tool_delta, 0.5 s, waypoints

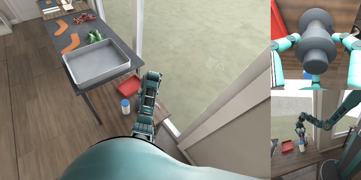R 75 710 475, -1 100 0, 6 0 -100, 79, tips 0 -47 152, 41 24 152, -42 25 152. Base. Head -14 55. Camera 875, 0 82 57, 100 0 0

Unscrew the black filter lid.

R501500500499500392480t500528492i465480486m535480487 B500500500
